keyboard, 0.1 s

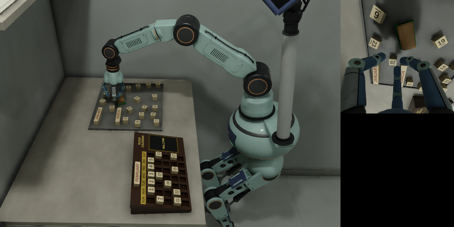R -250 886 1308, -3 100 -1, 92 3 -38, 30, tips 0 -38 147, 13 8 147, -13 8 147. Base. Camera 960, 1 60 80, 100 -2 0

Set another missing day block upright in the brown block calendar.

> a10 f2 w19 e1 x1
